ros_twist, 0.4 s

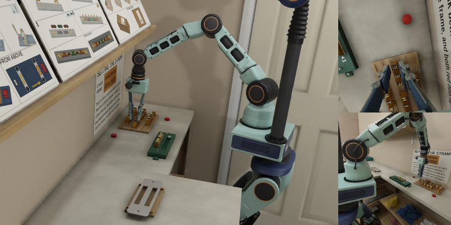R 588 62 897, 0 0 -100, 98 22 0, 24. Base. Camera -293 1864 1665, 34 -87 -35, -91 -40 10

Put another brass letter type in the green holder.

twist: {linear: {x: -0.001, y: 0.000, z: -0.033}, angular: {x: 0.00, y: 0.00, z: 0.00}}
gripper: {position: 0.024}
cmd_vel: {linear: {x: 0.000, y: 0.000}, angular: {z: 0.000}}
